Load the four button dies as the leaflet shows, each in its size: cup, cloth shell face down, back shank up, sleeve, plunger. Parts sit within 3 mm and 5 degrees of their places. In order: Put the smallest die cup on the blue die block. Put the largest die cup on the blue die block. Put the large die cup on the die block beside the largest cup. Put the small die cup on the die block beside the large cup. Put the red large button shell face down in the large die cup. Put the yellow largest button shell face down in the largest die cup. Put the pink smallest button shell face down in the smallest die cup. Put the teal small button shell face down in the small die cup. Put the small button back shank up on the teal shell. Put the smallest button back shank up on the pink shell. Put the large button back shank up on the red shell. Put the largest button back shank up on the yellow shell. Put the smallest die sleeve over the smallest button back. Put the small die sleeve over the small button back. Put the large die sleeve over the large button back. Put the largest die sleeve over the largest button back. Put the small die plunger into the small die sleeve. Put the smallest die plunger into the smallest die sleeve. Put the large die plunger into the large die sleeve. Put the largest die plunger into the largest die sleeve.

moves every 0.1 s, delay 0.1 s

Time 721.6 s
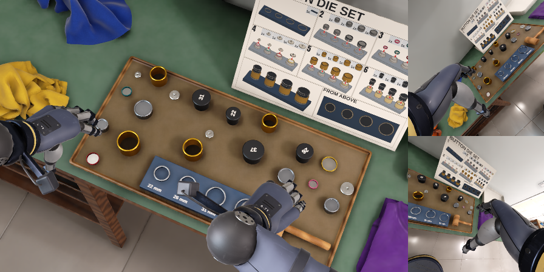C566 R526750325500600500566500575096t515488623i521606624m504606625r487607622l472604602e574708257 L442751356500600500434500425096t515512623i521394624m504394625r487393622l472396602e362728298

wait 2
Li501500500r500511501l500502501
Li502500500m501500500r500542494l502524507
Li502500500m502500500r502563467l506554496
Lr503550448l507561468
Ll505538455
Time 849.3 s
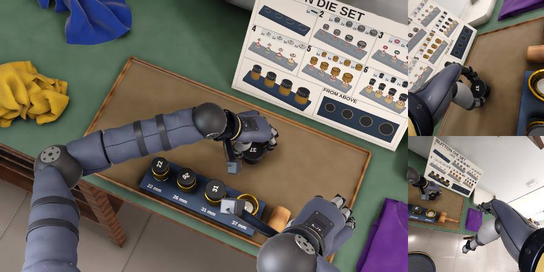C566 R541730312500600500566500575096t515488623i521606624m504606625r487607622l472604602e581700238 L530818384500600500405500468045t515484624i524424625m506424625r490459564l479461558e430776358

L499475492r500500497
L499468484l500500498
L497469471r500500497l500500498e493486503
L494474460
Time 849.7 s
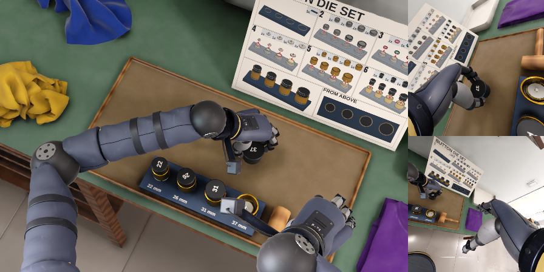C566 R541730312500600500566500575096t515488623i521606624m504606625r487607622l472604602e581700238 L530807380500600500405500468045t515484624i524424625m506424625r490460561l479460555e429773359

L493484452r500499497l500499498
L493492450
L494498455
L495501463r499499498l500499499
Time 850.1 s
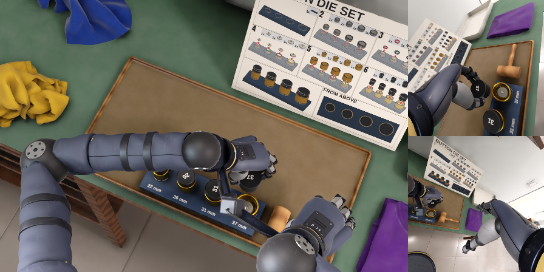C566 R541730312500600500566500575096t515488623i521606624m504606625r487607622l472604602e581700238 L526801359500600501405500468045t515484624i524424625m506424625r491459558l479460552e425770359

L497504476
L498505487
L499503495
L500501498
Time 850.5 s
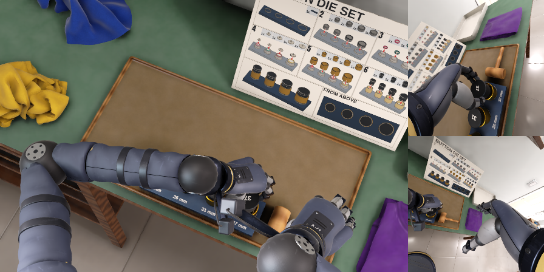C566 R541730312500600500566500575096t515488623i521606624m504606625r487607622l472604602e581700238 L525803350500600500405500468045t515484624i524424625m506424625r490458556l478459552e424772358

hold
hold
L501502500
L501505500
L501509500
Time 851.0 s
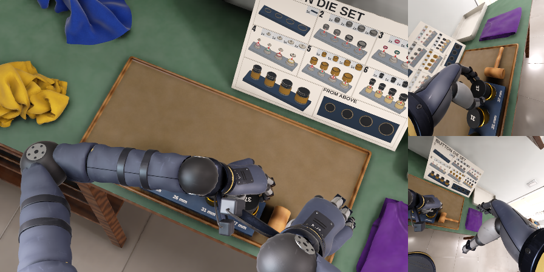C566 R541730312500600500566500575096t515488623i521606624m504606625r487607622l472604602e581700238 L525804350500600500405500468045t515484624i524424625m506424625r490458556l478459552e425772358

L500511500
L500509500
L500506500
L500503500
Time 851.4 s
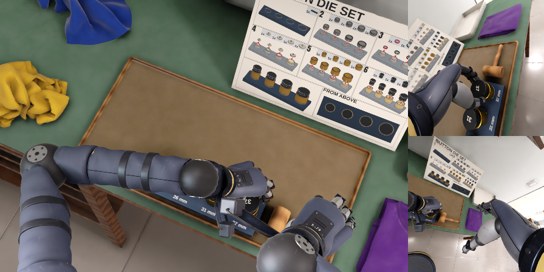C566 R541730312500600500566500575096t515488623i521606624m504606625r487607622l472604602e581700238 L525808350500600500405500468045t515484624i524424625m506425625r490458556l478459552e424774358

hold
L500500500
hold
L500500499t500489498i500506499m500506499r500499499l500500499
Lt500496500i500502500m500502500r500499500l500500499
L500499500t500501500i500499500m500499500r500501500l500500501
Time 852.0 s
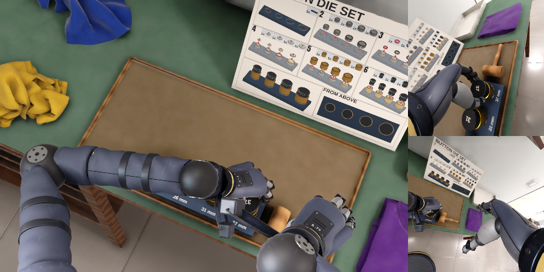C566 R541730312500600500566500575096t515488623i521606624m504606625r487607622l472604602e581700238 L525808350500600500405500468045t515484624i524424625m506424625r490458556l478459551e424774357

L500498500t500502500i500498500m500498500r500501500l500500501
L500496500t500503500i500496500m500497500
L500491500t500504500i500496500m500496500
L500484500t500511500i500488500m500488500r500501502l501502502
